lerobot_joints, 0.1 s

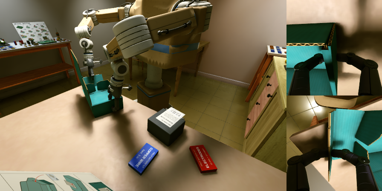R joints 85 42 -107 107 -54 -7 60, 373 -206 48, 8 27 -96, -3 96 27, 0, tips 0 -15 128, 0 0 127. L joints 85 15 -113 110 -64 -28 93, 347 120 23, 23 -8 -97, 0 100 -9, 4, tips 0 11 128, 0 -10 131. Torso joints 547. Base. Camera 485 678 465, -43 -72 -54, -87 50 2
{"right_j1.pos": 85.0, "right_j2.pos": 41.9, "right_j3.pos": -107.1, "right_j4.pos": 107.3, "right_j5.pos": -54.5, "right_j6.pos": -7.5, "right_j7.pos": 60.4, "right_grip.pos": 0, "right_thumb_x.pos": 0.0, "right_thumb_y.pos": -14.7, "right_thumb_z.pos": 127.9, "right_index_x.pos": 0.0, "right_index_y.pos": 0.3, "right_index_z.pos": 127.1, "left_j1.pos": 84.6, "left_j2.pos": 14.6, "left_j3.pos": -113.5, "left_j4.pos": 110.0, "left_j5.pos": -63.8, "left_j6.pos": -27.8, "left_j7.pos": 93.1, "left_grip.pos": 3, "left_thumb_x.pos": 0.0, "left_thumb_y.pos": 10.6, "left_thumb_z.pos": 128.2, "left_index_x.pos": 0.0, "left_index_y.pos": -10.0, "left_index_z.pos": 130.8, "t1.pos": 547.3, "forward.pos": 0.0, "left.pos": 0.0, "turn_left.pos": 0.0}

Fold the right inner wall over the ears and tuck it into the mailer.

{"right_j1.pos": 85.0, "right_j2.pos": 41.8, "right_j3.pos": -107.2, "right_j4.pos": 107.3, "right_j5.pos": -54.5, "right_j6.pos": -7.6, "right_j7.pos": 60.4, "right_grip.pos": 0, "right_thumb_x.pos": 0.0, "right_thumb_y.pos": 2.0, "right_thumb_z.pos": 118.2, "right_index_x.pos": 0.0, "right_index_y.pos": -23.7, "right_index_z.pos": 108.1, "left_j1.pos": 84.5, "left_j2.pos": 14.8, "left_j3.pos": -113.6, "left_j4.pos": 110.0, "left_j5.pos": -63.5, "left_j6.pos": -28.0, "left_j7.pos": 92.8, "left_grip.pos": 0, "left_thumb_x.pos": 0.0, "left_thumb_y.pos": -5.2, "left_thumb_z.pos": 118.4, "left_index_x.pos": 0.0, "left_index_y.pos": 16.6, "left_index_z.pos": 107.2, "t1.pos": 547.2, "forward.pos": 0.2, "left.pos": 0.0, "turn_left.pos": 0.0}
